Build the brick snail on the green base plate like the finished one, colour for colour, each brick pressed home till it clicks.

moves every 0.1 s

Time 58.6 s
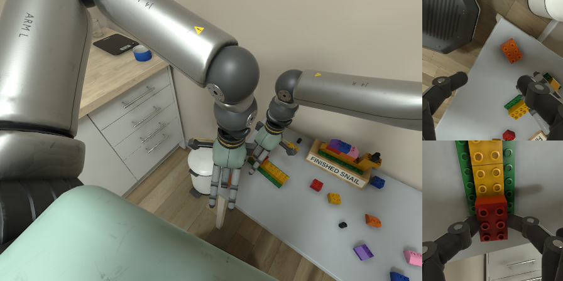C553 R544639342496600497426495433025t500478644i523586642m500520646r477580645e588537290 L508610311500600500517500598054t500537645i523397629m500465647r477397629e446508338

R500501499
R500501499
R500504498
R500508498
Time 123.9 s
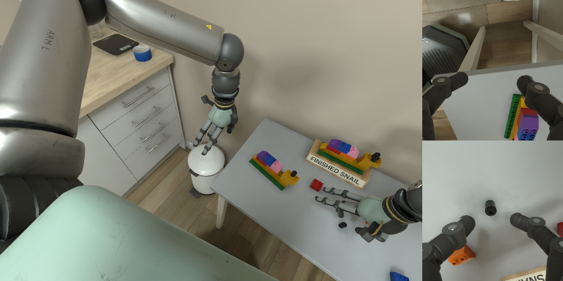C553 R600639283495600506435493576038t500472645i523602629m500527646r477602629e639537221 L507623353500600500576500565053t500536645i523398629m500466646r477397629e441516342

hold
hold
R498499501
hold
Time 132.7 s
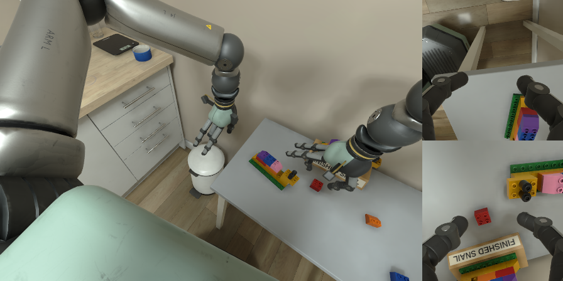C553 R575614308494600506435491576053t500464645i523602629m500534647r477603629e625519250 L507623353500600500576500565053t500536645i523398629m500466646r477397629e441516342

hold
hold
hold
hold
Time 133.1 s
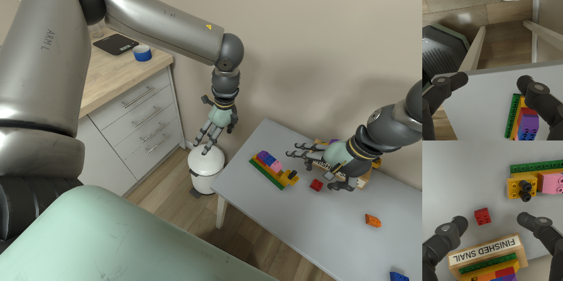C553 R575614308494600506435491576053t500464645i523602629m500534647r477603629e625519250 L507623353500600500576500565053t500536645i523398629m500466646r477397629e441516342

done
